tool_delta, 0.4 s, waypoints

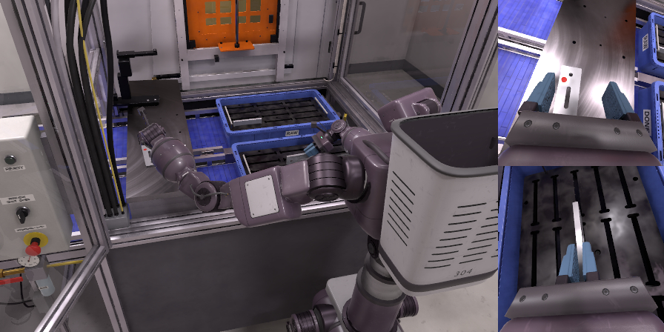R 282 1042 1477, -78 61 -18, -23 0 97, 9. L -374 874 1333, -26 56 78, 95 -2 33, 76. Camera 1922, 1 60 80, 100 -1 0

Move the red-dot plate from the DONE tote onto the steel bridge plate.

R498500500500500500491 L502502498500500500500
